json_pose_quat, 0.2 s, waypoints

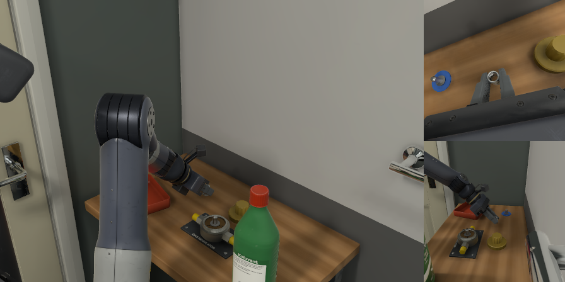R 552 150 38, 68 -16 -71, -24 -97 0, 19. Camera -360 -497 809, 72 50 -48, 57 -82 1
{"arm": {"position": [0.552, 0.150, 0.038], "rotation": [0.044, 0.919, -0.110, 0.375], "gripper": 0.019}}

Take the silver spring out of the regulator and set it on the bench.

{"arm": {"position": [0.551, 0.150, 0.030], "rotation": [0.044, 0.920, -0.104, 0.376], "gripper": 0.000}}
